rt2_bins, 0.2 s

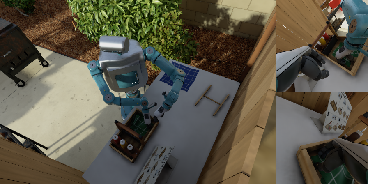R 534 104 25, 3 10 -99, 96 -26 0, 25, tips 15 27 124, 24 67 126, 6 67 125. L 584 178 209, 0 0 -100, -42 91 0, 26, tips 15 -27 124, 21 -67 126, 4 -68 125. Base. Camera 1123 79 1330, -59 -1 -81, 19 97 -15

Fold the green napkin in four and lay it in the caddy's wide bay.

0 128 128 128 128 128 128 211 128 130 128 128 126 128 128 126 128 128 128 128 128 128 128 186 128 128 128 128 128 128 128 128 128 128 128 128
